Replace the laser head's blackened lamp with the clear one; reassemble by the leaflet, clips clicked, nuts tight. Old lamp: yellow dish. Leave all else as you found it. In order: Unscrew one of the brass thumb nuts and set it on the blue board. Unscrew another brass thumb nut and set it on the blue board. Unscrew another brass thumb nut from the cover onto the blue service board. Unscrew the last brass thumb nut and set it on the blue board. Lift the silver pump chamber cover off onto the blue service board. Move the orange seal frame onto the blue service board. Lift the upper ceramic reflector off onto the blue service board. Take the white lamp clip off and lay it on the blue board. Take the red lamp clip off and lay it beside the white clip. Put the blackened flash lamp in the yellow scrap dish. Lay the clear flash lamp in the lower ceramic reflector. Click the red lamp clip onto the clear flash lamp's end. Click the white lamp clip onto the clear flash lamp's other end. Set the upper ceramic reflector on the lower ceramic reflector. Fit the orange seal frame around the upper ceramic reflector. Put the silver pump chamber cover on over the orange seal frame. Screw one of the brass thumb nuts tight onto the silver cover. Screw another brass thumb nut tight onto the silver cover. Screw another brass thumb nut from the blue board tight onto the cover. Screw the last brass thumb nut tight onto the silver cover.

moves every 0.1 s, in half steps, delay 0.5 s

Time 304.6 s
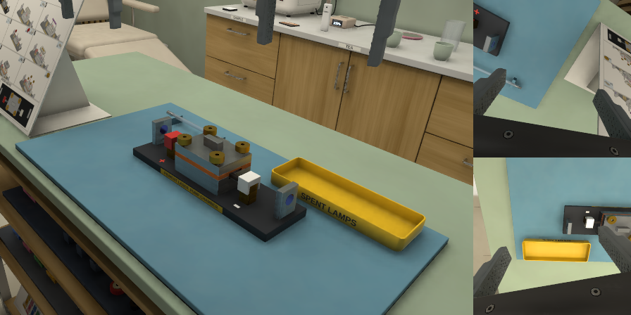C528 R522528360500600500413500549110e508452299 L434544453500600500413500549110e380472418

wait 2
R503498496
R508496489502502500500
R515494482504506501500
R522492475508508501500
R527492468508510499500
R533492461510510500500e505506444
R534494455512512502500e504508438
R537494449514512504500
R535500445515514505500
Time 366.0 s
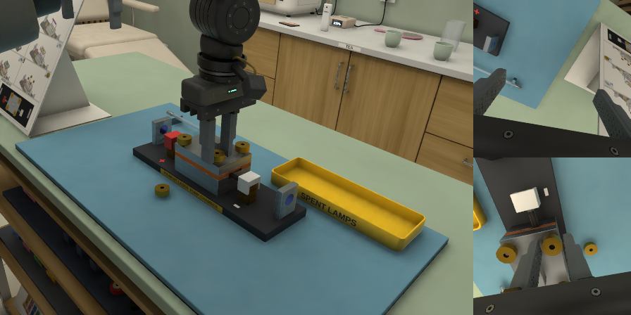C528 R497581396500600500416500446029e515491341 L434544453500600500413500549110e380472418

R500500500500586500500
hold
R498500500
hold
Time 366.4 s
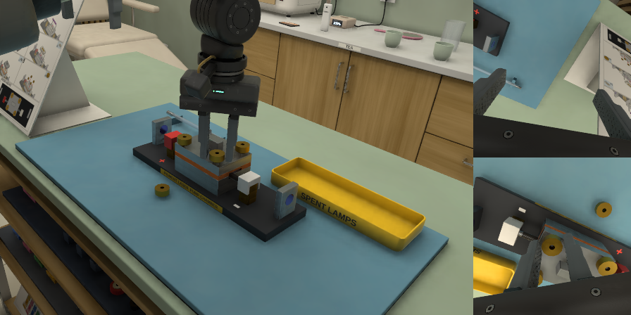C528 R497581396500600500405500532029e515492341 L434544453500600500413500549110e380472418

hold
R500500500500498500488
R500500500500488500500
R500500500500450500500
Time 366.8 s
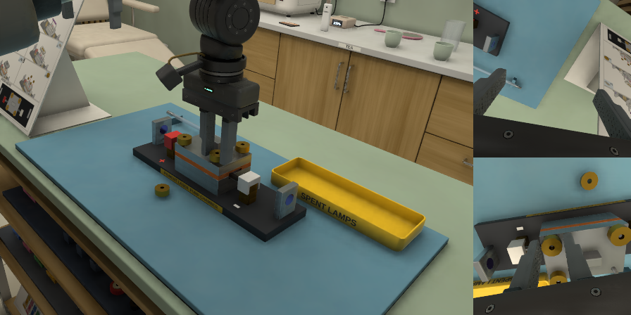C528 R497581396500600500424500565029e515492341 L434544453500600500413500549110e380472418

R500498500500406500500e494482501
R500498500500378500500
R500498500500368500500e489474502
R500498500500366500500
R500498500500366500490e487474504
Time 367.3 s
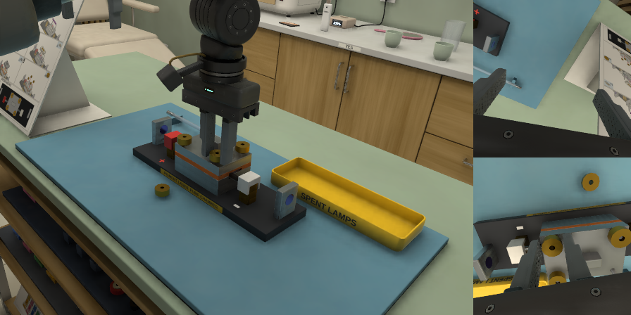C528 R497581396500600500416500555024e515492341 L434544453500600500413500549110e380472418

R500498500500366500500e494488501
R500498500500364500500
R498498500500366500500e500500500
R498498500500366500500e500502502
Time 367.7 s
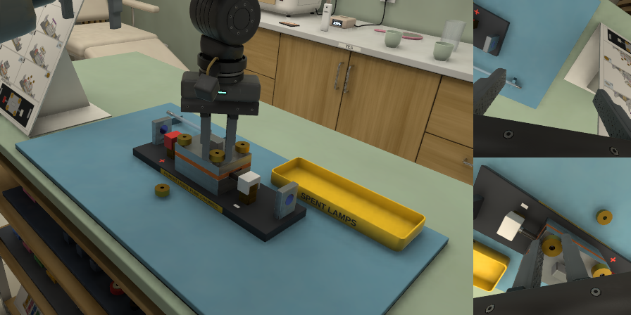C528 R497581396500600500401500485024e513488342 L434544453500600500413500549110e380472418

R498498500500368500500
R498498500500366500500e500500500
R498498500500366500500
R498498500500366500500e502502498
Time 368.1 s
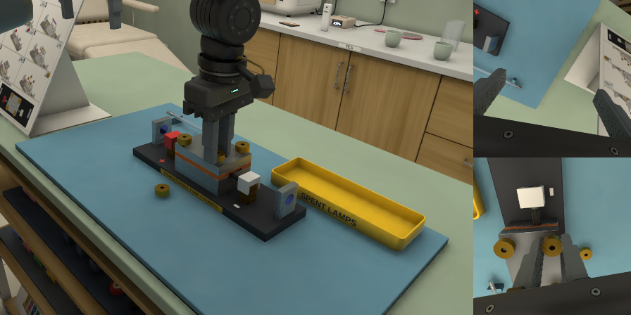C528 R497581396500600500461500408024e512485342 L435544453500600500413500549110e380473418

R498498500500364500500
R498498500500366500500e500500500
R500498500500366500500e502504498
R500498500500366500500
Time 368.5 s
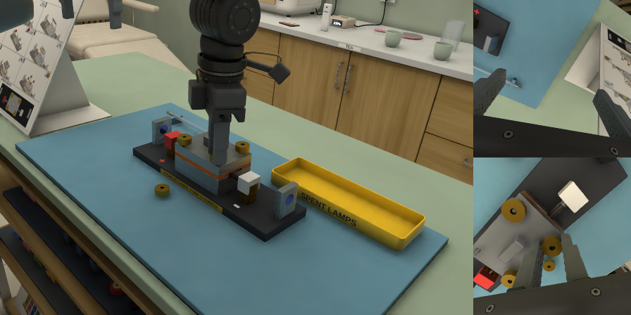C528 R497581396500600500546500411024e512485342 L435544453500600500413500549110e380472418

R500498498500366500500e500500500
R500498500500366500500
R500498500500366500500e502502498
R500498500500366500500
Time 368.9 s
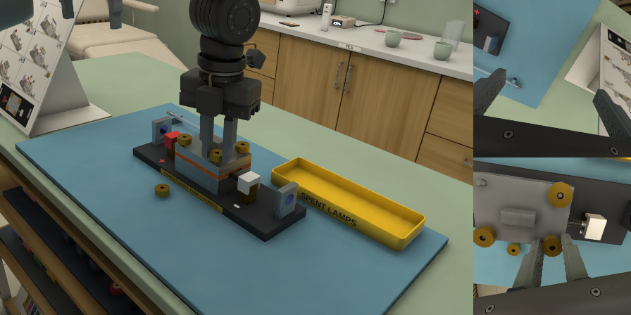C528 R497581396500600500598500481024e512485342 L435544453500600500413500549110e380473418

R500498500500366500500e500498498
R500498500500368500500
R500498500500366500500
R500498500500374500500
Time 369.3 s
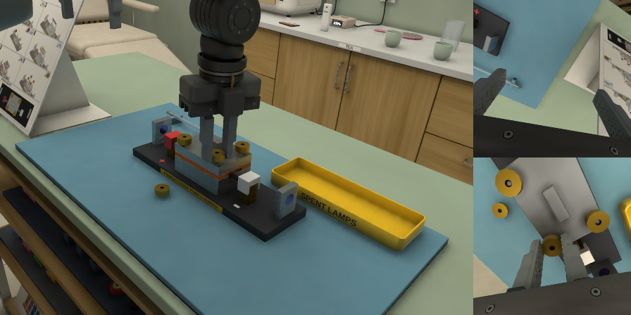C528 R497581396500600500576500565024e512485342 L434544453500600500413500549110e380472418

R500498500500416500500
R500498500500462500500
hold
hold
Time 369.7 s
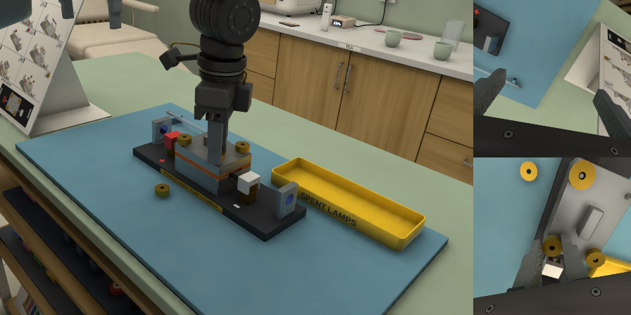C528 R497581396500600500508500600024e512484342 L434544453500600500413500549110e380473418

hold
R500498500500504500510
R500498500500512500505
R500498500500552500500e502502498
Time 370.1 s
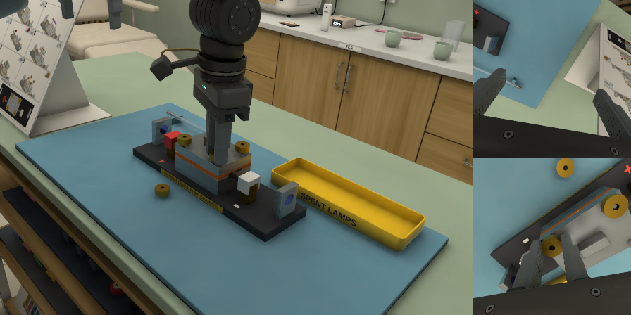C528 R497581396500600500460500592024e510482342 L434544453500600500413500549110e380473418

R500500500500594500500
R500502500500622500500
R500502498500632500500
R500500498500632500500
R500500498500632500500
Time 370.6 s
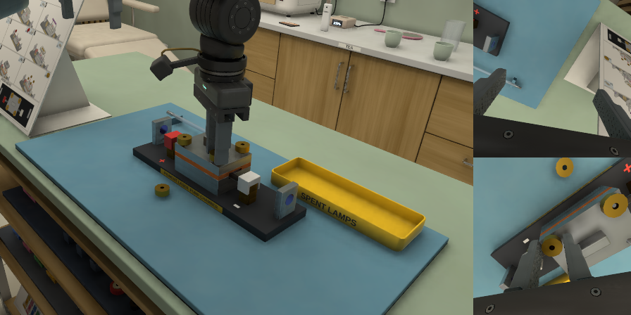C528 R497580396500600500466500594029e510482342 L434544453500600500413500549110e380472418

R498500500500634500500e506516499
R498500500500634500500
R498500500500634500500
R500500500500634500500e504512501
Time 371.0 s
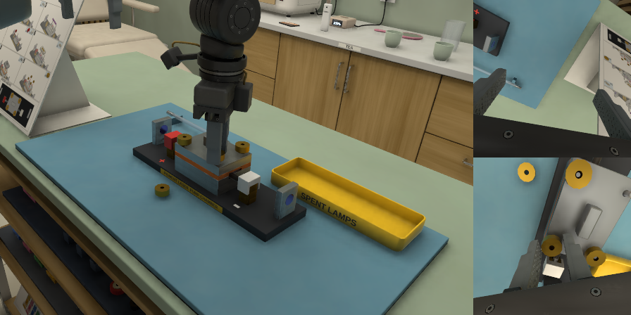C528 R497581396500600500534500594029e512485342 L434544453500600500413500549110e380472418

R500500500500634500500e500500502
R500500500498634500500
R498498500500634500500e498498502
R500500500500626500500
